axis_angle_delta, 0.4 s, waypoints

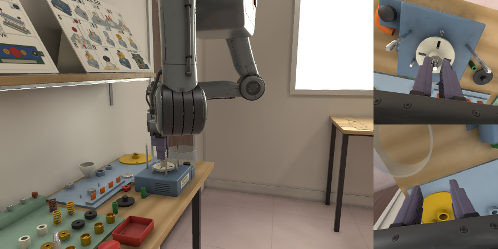R 282 -187 103, 0 0 -100, 18 98 0, 45. L 185 -1 111, 0 -1 -100, -5 100 -1, 17. Base. Camera -174 819 383, 31 -93 -19, -95 -31 -1

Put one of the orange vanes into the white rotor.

right position: 0.0 0.0 0.0
left position: 3.1 4.2 1.0; rotation: 0.02 0.00 1.00 24.5; gripper: 1.5
base: 0.0 0.0 0.0
